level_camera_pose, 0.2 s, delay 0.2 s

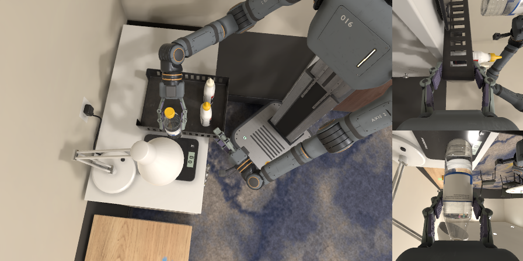R -81 920 310, -2 58 -82, 100 0 -2, 58. L 82 1094 325, -64 0 77, 0 -100 1, 64. Camera 2077, 0 95 30, 100 0 0
R480730328498558418600500498058 L521774331436500577500400501064

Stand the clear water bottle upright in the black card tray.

R472738350497558418600500497052 L521773331437500577500400500055
